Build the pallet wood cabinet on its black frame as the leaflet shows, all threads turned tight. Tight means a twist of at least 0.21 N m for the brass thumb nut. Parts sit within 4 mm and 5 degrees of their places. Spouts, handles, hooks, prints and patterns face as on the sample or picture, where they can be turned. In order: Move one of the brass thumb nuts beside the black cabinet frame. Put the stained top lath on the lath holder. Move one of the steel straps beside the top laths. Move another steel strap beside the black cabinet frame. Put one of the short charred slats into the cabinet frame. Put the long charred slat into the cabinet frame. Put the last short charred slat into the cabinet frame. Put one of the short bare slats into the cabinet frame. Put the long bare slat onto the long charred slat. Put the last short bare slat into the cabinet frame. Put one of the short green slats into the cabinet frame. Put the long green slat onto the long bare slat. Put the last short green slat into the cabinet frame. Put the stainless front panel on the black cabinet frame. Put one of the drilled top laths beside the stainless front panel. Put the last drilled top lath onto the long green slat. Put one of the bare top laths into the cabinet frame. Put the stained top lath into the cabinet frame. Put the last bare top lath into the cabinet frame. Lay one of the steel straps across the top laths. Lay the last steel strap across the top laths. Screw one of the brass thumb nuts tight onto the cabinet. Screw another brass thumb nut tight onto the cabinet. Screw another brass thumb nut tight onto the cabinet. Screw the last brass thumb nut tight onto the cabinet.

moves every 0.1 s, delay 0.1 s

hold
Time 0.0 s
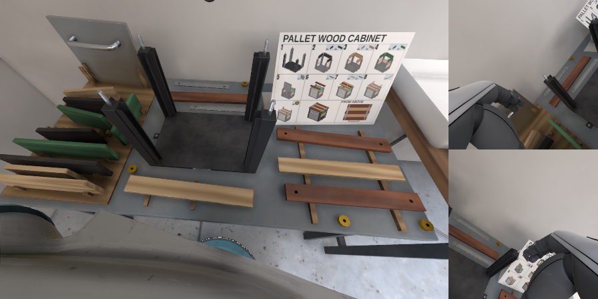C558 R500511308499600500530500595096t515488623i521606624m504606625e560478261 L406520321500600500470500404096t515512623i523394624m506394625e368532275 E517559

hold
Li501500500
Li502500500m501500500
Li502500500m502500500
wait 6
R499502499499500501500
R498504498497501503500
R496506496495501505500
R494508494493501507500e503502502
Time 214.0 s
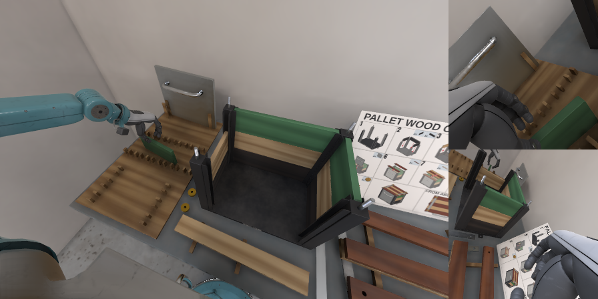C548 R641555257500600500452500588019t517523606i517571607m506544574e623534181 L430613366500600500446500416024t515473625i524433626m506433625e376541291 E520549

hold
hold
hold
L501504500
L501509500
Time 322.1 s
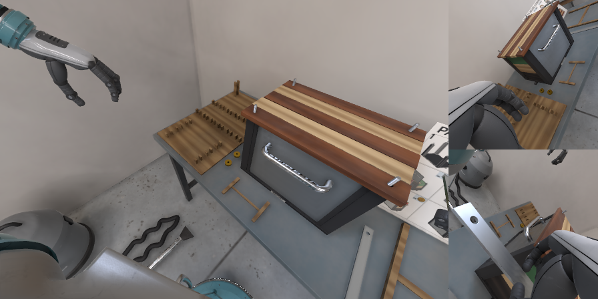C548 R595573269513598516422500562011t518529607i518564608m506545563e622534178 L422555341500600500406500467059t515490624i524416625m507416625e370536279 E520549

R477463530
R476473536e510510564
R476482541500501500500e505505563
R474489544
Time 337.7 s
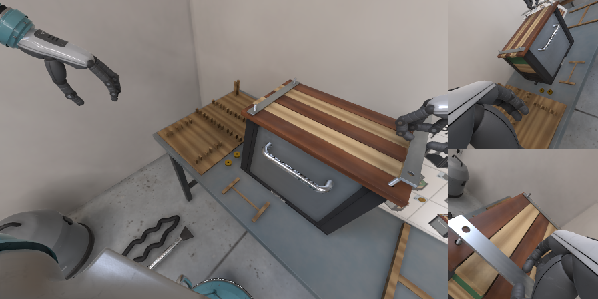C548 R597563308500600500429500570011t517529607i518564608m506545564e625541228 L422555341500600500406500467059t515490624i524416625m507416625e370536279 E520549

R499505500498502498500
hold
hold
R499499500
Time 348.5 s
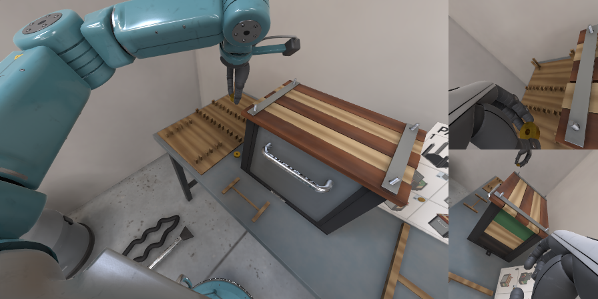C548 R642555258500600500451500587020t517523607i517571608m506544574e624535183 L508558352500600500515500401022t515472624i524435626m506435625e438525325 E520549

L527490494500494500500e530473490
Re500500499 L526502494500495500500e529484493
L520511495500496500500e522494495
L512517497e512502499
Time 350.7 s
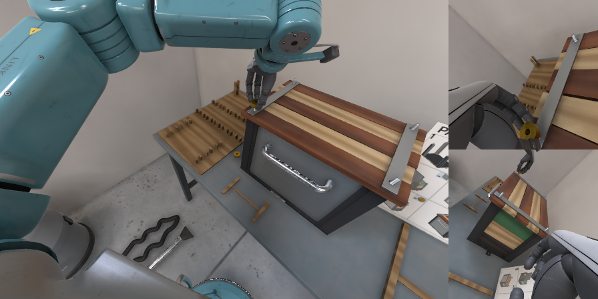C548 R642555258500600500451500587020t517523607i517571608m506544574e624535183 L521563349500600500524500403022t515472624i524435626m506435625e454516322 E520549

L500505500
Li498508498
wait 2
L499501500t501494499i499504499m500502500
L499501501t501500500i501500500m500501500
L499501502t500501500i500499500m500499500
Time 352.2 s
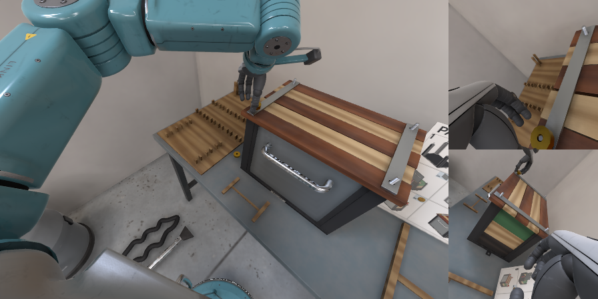C548 R642555258500600500451500587020t517523607i517571608m506544574e624535183 L515566355500600499524500403047t514488625i524426626m506426625e449518323 E520549

L511500518t503491499
L518499508t505493499e519498497
L521500497t506496500
L517500486t506500501
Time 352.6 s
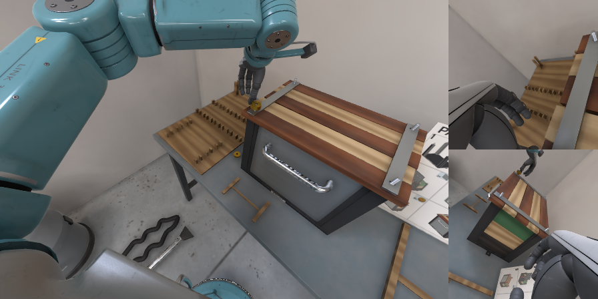C548 R642555258501600500451500587020t517523607i517571608m506544574e624535183 L518565361499600499524499403037t512477623i524425626m506426625e452518323 E520549

L510501478t504504502
L500501477t502508502
L490501480500500500500t497512502
L482501491t493512502
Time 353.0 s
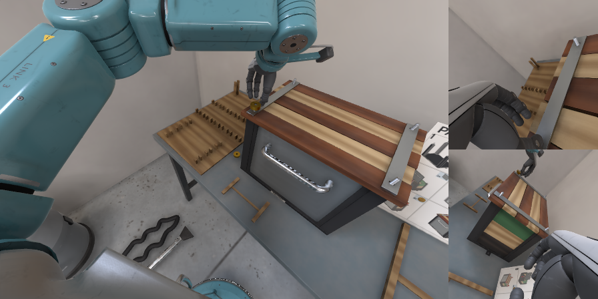C548 R642555258500600500451500587020t517523607i517571608m506544574e624535183 L522565355500600500524500403032t523472623i524425626m506426625e455518322 E520549

L479500503t491508501
L483500514t491502500
L491500521t493496499
L501500522t496492499e503498499
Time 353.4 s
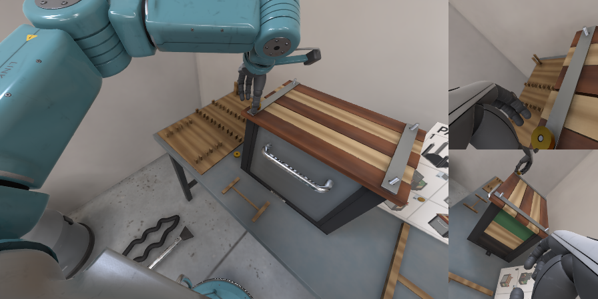C548 R642555258500600500451500587020t517523607i517571608m506544574e624535183 L515566355500600500524500403050t515490625i524425626m506426625e448518323 E520549

L511500518t500491499e514498498
L518499508t504491500
L521500497t506494500
L517500486t507498501
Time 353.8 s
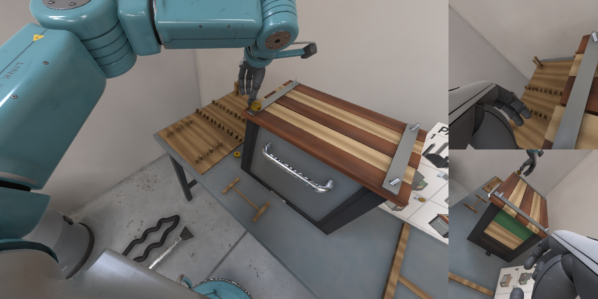C548 R642555258501600500451500587020t517523607i517571608m506544574e624535183 L518566361500600500524500403039t508480623i524425626m506426625e452518322 E520549

L511501478t507503501
L501501476t505509502
L491502479t500515503
L482501490t494517502
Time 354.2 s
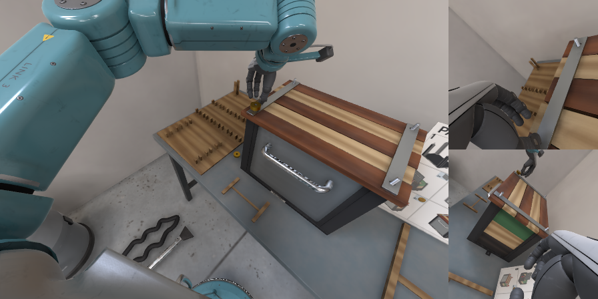C548 R642555258500600500451500587020t517523607i517571608m506544574e624535183 L522565355500600500524500403028t522469622i524425626m506426625e455518322 E520549

L478501502t492513501
L482500514t491504500
L490500521t492497500
L501500522t494492499
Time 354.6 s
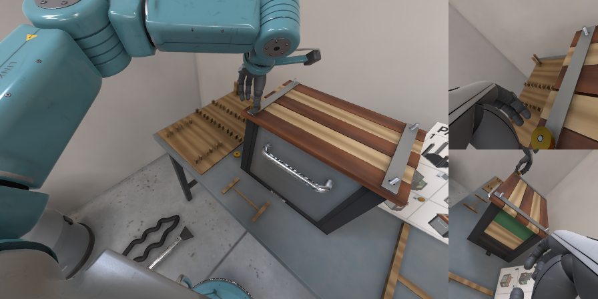C548 R642555258500600500451500587020t517523607i517571608m506544574e624535183 L516566355500600500524500403052t517492625i524425626m506426625e449518323 E520549

L511500518t499489499
L518500508t504489500e519498497
L521500497t507492500
L518500486t508497501
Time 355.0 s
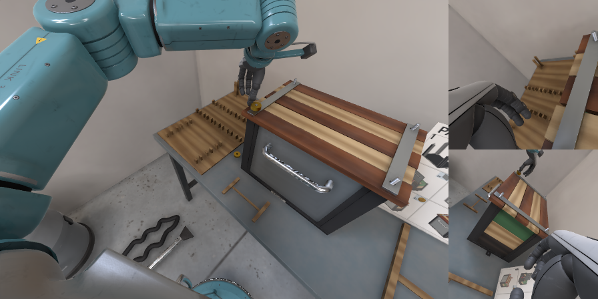C548 R642555258501600500451500587020t517523607i517571608m506544574e625535183 L518566361500600500524500403040t507481623i524425626m506426625e452519323 E520549

L511501478t508503501
L500501476t505509502
L490502479t500514502
L482501490t494516502
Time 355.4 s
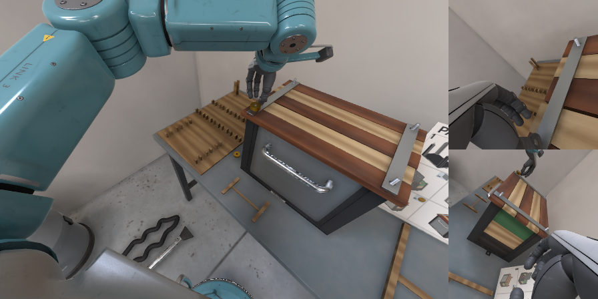C548 R642555258500600500451500587020t517523607i517571608m506544574e624535183 L522565355500600500524500403028t523469622i524425626m506426625e455518322 E520549

L478501502t492513501
L483500514t491504500
L491500521t491497500
L501500522t494492500
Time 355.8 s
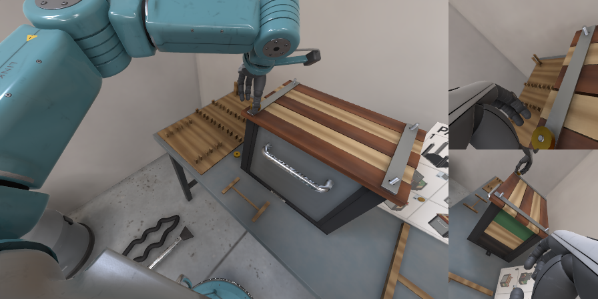C548 R642555258500600500451500587020t517523607i517571608m506544574e624535183 L516566355500600500524500403052t517492625i524425626m506426625e449518323 E520549

L510500519t499489500e512498498
L518500508t504489500e519498497
L521500497t507492500
L517500485t508497500
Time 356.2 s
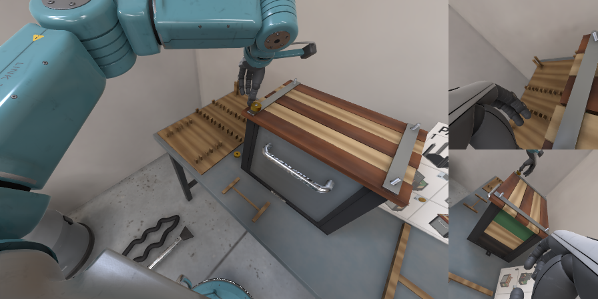C548 R642555258501600500451500587020t517523607i517571608m506544574e624535183 L518566361500600500524500403040t507481624i524425626m506426625e452518322 E520549

L511501478t508502501
L501501476t505509502
L491501479t500514503
L482501490t494517503
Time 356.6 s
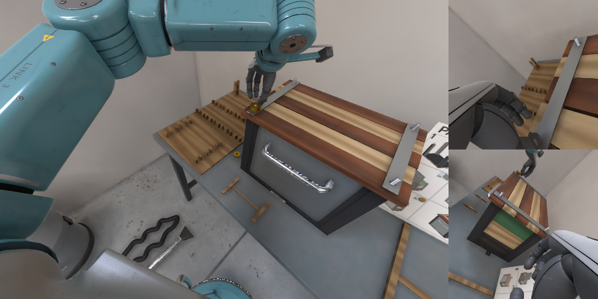C548 R642555258500600500451500587020t517523607i517571608m506544574e624535183 L522565355500600500524500403027t523468622i524425626m506426625e455518322 E520549

L478501502t492513501
L482501514t491505500
L490500521t491497499
L501500522t493492499
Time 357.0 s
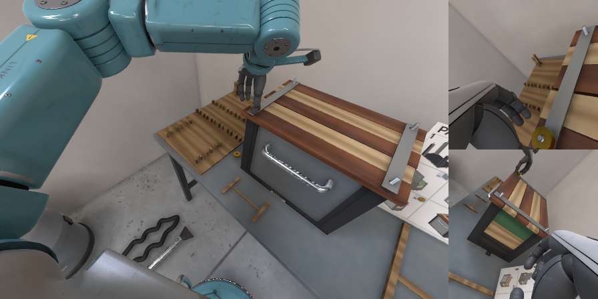C548 R642555258500600500451500587020t517523607i517571608m506544574e624535183 L516566355500600500524500403052t518492625i524425626m506426625e449518323 E520549

L510500519t498487499e513498498
L518500508t504489500e519498497
L521500496t507493500
L518501485t508497501
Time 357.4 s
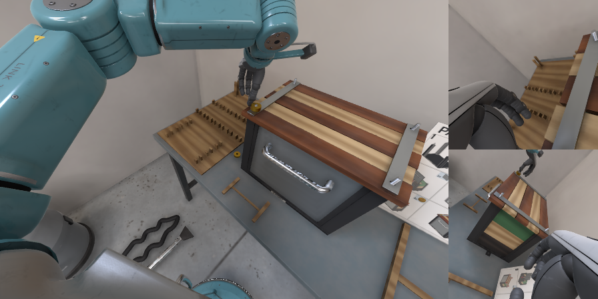C548 R642555258501600500451500587020t517523607i517571608m506544574e625535183 L518566362500600500524500403040t507480623i524425626m506426625e452518323 E520549

L511501478t507503501
L502501476t507510503
L493501477t505519504
L486502485t502527505
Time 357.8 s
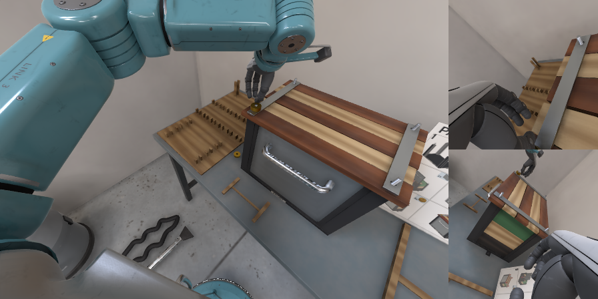C548 R642555258500600500451500587020t517523607i517571608m506544574e624535183 L521565356500600501525501403019t517460620i524425626m506426625e455518322 E520549

L483502494t496535506
L484502505t491541506
L489502512t487543505
L499504514t484541502e503501500
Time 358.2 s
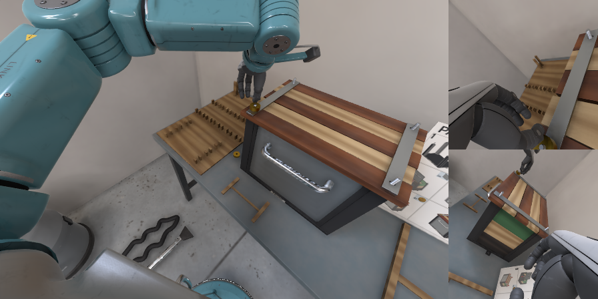C548 R642555258500600500451500587020t517523607i517571608m506544574e624535183 L515565356501600501526501403025t531465621i524425626m506426625e448518323 E520549

L511505512t483535499e515501499
L519505502t482527497e520502498
L522505491t485521497e519501497
L519504479t490519497
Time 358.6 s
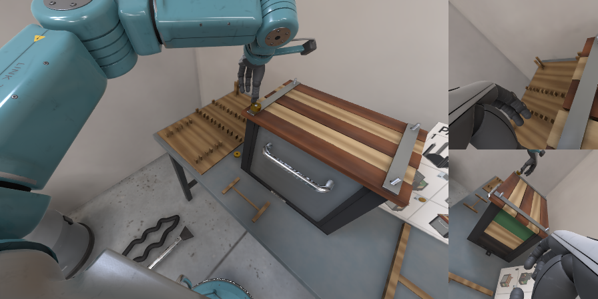C548 R642555258501600500451500587020t517523607i517571608m506544574e624535183 L518565363501600500526500403047t514487624i524425626m506426625e453518322 E520549

L513504470t497520498
L506504464t501526499
L499505463t502534500
L498504470t501542502
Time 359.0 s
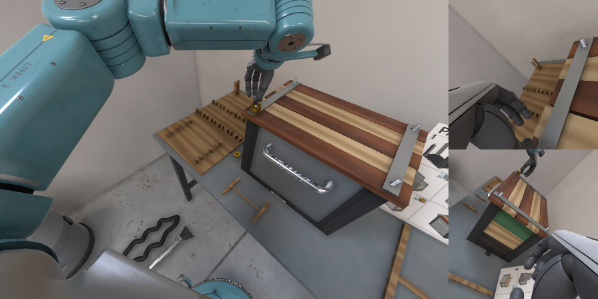C548 R642555258500600500451501587020t517523607i517571608m506544574e624535182 L521565356500600501526501403023t510463620i524425626m506426625e455518321 E520549

L501503476t498548504
Lt497547505
Lt499525502
Lt501489501
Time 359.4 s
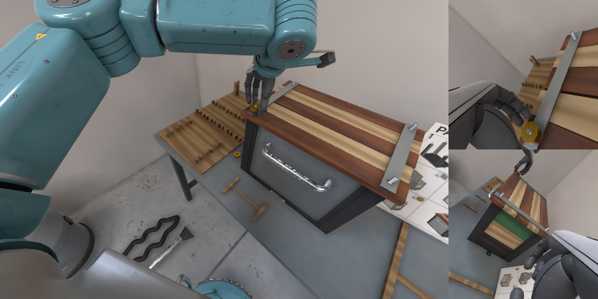C548 R642555258500600500451500587020t517523607i517571608m506544574e624535184 L521566350500600500524500403056t514496623i524425626m506426625e453518323 E520549

L499499500t501481501
Lt501484500
hold
Lt500497500
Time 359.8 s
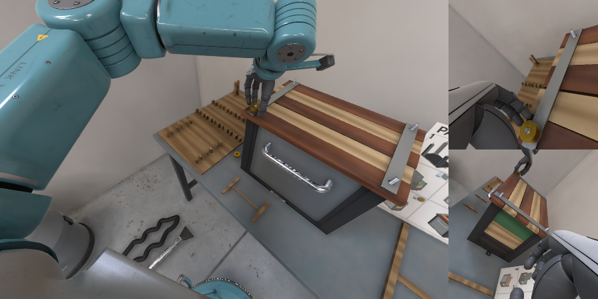C548 R642555258500600500451500587020t517523607i517571608m506544574e624535183 L521566349500600500524500403044t515484624i524425626m506426625e453518323 E520549

Lt500498500i500507499m500505500
Lt500497500
Lt500496500i500506500m500505500
Lt500496500i500504500m500505500
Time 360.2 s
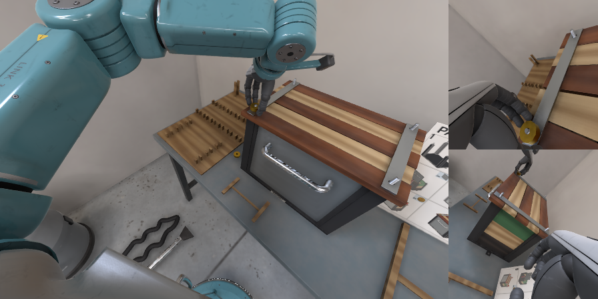C548 R642555258500600500451500587020t517523607i517571608m506544574e624535183 L521566349500600500524500403035t515480624i524430625m506429625e453518322 E520549

Lt500497500i500504500m500505500
Lt500496500i500505500m500505500
Li500502500m500505500
Lt500496500i499499500m500500499
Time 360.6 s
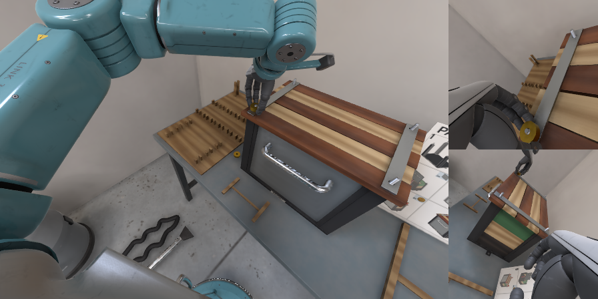C548 R642555258500600500451500587020t517523607i517571608m506544574e624535183 L521566350500600500524500403026t515476624i524435626m506435625e453518322 E520549

Lt499500500i499502500m500501500
Lt501489498i499508498m500506498
Lt502478493i498514496m499513495
Lt503470489i498517494m499516493
L500500499500507500500
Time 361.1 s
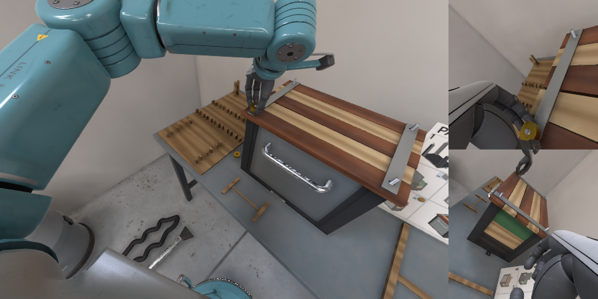C548 R642555258500600500451500587020t517523607i517571608m506544574e624535183 L520566350500600500524500403021t515473624i524436625m506437625e453518322 E520549

L500500500500519500500t504470489i497518494m499516493
L501499500500527500500
L501499499500530500500m500514494e474500502
L501500499500526500500
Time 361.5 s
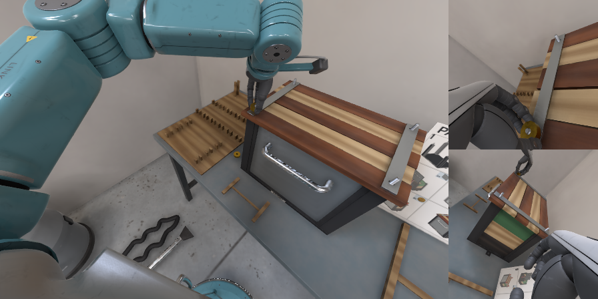C548 R642555258500600500451500587020t517523607i517571608m506544574e624535183 L520566350500600500501500400019t518472624i524436626m505440625e447519323 E520549

L501500499500518500500t499470488i498519493m500512494
L502499499500513500500
L502500499500511500500
L502500499500510499500t497471488
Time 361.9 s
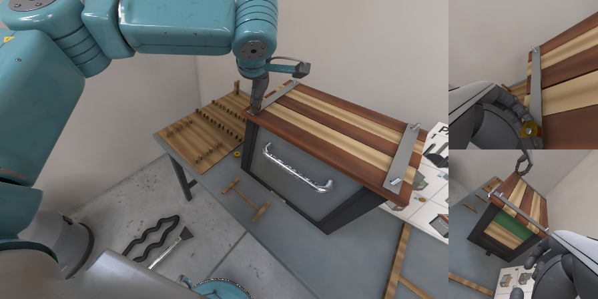C548 R642554258500600500451500587020t517523607i517571608m506544574e624535183 L520566349499600500472500404019t519472624i524436626m505440625e440519324 E520549

L501499499500510499500
L501499499500511500500
L501499499500511500500t495472489
L501499499500510500500
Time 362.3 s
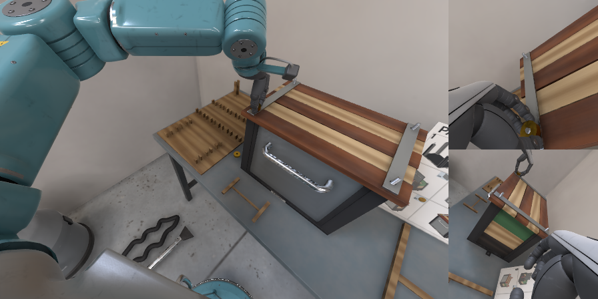C548 R642554258500600500451500587020t517523607i517571608m506544574e624535183 L520566349500600501458501409018t520471624i525436626m504440625e436520324 E520549

L501499499499510500500
L502499499499511500500
L502499499500511500500t493472489
L501499499500511500500
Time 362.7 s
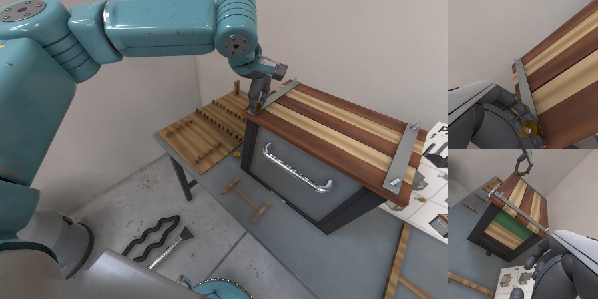C548 R642554258500600500451500587020t517523607i517571608m506544574e624535183 L520566349500600500445500416018t520471624i525436626m504440625e433522324 E520549

L500500500500497500500
hold
hold
hold
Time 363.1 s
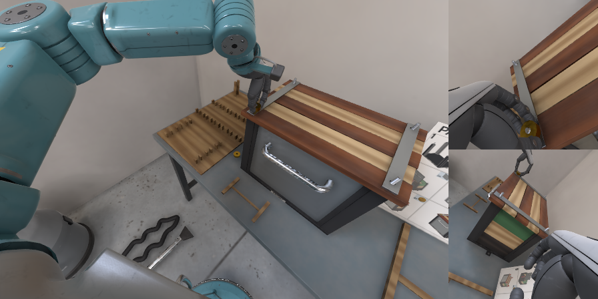C548 R642555258500600500451500587020t517523607i517571608m506544574e624535183 L520566349500600500444500417018t518471624i526436626m504440625e433522324 E520549

hold
L500500500500507500500t494472488
L500500500500514500500
L500500500500516500500
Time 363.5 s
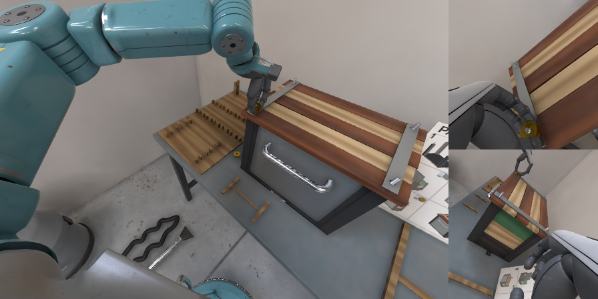C548 R642555258500600500451500587020t517523607i517571608m506544574e624535183 L520566349500600500439500420018t518471624i526436626m504440624e432523324 E520549

L501499500500514500500
L501499499500509500500
hold
Lt493472488m501511495
